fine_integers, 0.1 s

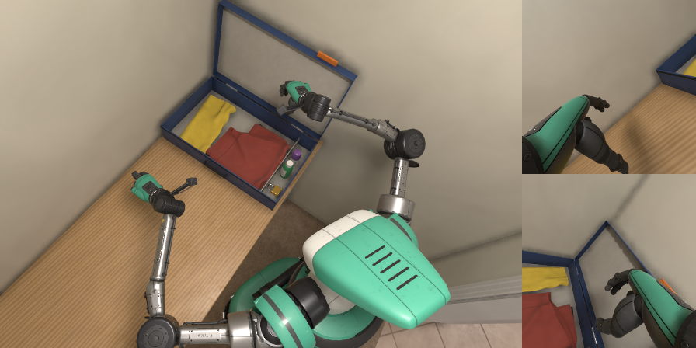R 595 -222 398, 24 -8 -97, 91 -34 25, 52, tips 15 13 125, 24 80 125, 7 80 125, -10 40 66, -21 39 60. L 625 303 225, 26 5 -96, -95 -19 -26, 96, tips 15 12 123, 24 -106 124, 6 -106 125, -10 -41 66, -21 -39 59. Base. Camera 141 356 1265, 28 -35 -89, -57 -81 14
59502,-22184,39794,24039,16723,2199,5206,1510,1311,12464,2358,7985,12504,657,8048,12528,-1006,4041,6584,-2135,3908,5964,62528,30280,22475,-22650,18561,-2571,9600,1475,1183,12307,2378,-10573,12411,624,-10597,12529,-999,-4051,6560,-2141,-3911,5936,0,0,0

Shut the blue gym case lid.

59533,-22206,39779,24046,16724,2193,5221,1515,1293,12464,2356,8004,12506,654,8054,12524,-1012,4041,6584,-2099,3921,5915,63438,31095,22435,-22726,18459,-2555,9600,1477,1201,12338,2371,-10604,12479,619,-10616,12527,-1004,-4059,6568,-2079,-3915,5866,-999,-126,-93
